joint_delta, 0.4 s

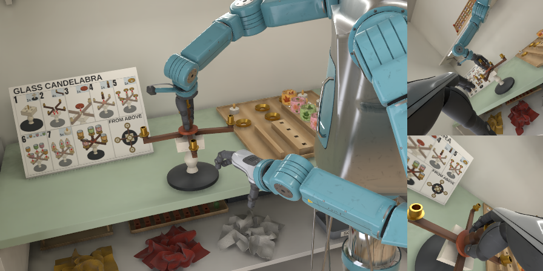R joints 84 17 -102 77 64 -104 146, 508 -183 186, 0 0 -100, 11 -99 0, 23, tips 14 27 124, 23 65 125, 6 65 125. L joints -24 29 -13 133 45 -32 -28, 325 114 173, 39 -37 -84, -62 57 -54, 96, tips 15 12 123, 21 -106 124, 4 -106 125. Torso joints 418. Base. Camera 171 1050 763, 21 -87 -44, -98 -19 -8

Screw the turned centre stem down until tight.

R470443556345555434609502t500498500i500501500m500502500 L500500500501500500500500
